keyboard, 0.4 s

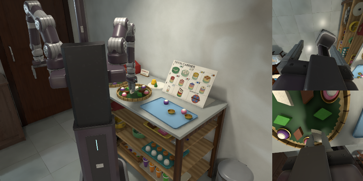R -56 717 1526, 1 100 -1, 69 -1 -72, 28. L -718 521 1406, 0 100 0, 90 0 44, 94. Base. Camera 790, -1 43 90, 100 3 0

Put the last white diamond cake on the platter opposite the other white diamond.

R> a6 f35 w4 q2 x1
